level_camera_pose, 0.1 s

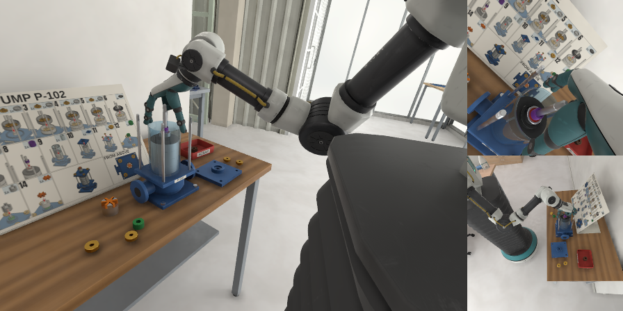R -160 227 658, 0 100 1, -91 -1 40, 96, tips 15 -9 124, 25 103 125, 6 105 126, -10 41 57, -22 40 52. Base. Camera 435, 4 42 91, 99 -10 0
R460557415500600501409499540096t500500500i500500500m500500500r500500500l500500500 B500500500

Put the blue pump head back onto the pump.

R460549415500600501409499540096t500498499i499502499m500502500r500499505l500499503
